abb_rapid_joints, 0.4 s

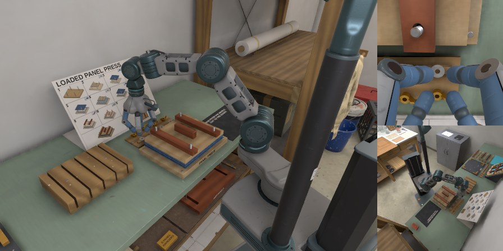R joints 8 -47 33 73 0 75 -22, 575 271 73, 0 -1 -100, 47 88 -1, 30, tips 0 -25 157, 25 0 157, 0 25 157, -25 0 157. Torso joints 546. Base. Camera -270 623 666, 69 -49 -54, -56 -82 2
MoveAbsJ [7.5,-47.5,33.0,72.9,0.3,74.5,-22.4], vmax, fine, tool0;
g_MoveTo 30.3;
Set_thumb [0.0,-24.6,157.0];
Set_index [24.9,0.0,157.0];
Set_middle [0.0,24.6,157.1];
Set_ring [-24.6,0.0,157.4];
Set_torso [545.6];
Set_base [0.0,0.0,0.0];

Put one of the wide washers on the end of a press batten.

MoveAbsJ [8.9,-48.8,34.8,76.3,0.3,69.2,-22.4], vmax, fine, tool0;
g_MoveTo 31.2;
Set_thumb [0.0,-24.9,157.1];
Set_index [25.4,0.0,157.1];
Set_middle [0.0,25.4,157.3];
Set_ring [-25.1,0.0,157.6];
Set_base [0.1,0.0,0.0];
